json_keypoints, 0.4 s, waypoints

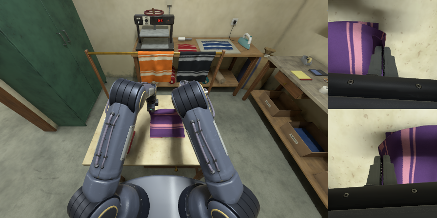R 603 -120 944, 15 0 -99, -99 1 -15, 3. L 603 81 927, 14 1 -99, 99 0 14, 2. Base. Head 0 50. Camera 52 0 1599, 64 0 -77, 0 -100 0
{"right": {"points": [585.0, -119.5, 1062.4, 614.0, -119.9, 945.4, 591.3, -119.8, 942.0]}, "left": {"points": [585.4, 80.6, 1045.5, 613.9, 81.5, 928.4, 591.7, 81.5, 925.1]}, "base": [0.0, 0.0, 0.000], "head": [0.000, 0.872]}

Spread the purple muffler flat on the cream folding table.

{"right": {"points": [588.8, -119.5, 1057.9, 619.0, -120.0, 941.1, 593.5, -119.8, 937.3]}, "left": {"points": [590.3, 80.6, 1041.5, 618.8, 81.4, 924.3, 594.4, 81.5, 920.9]}, "base": [-0.1, 0.0, 0.000], "head": [0.002, 0.871]}
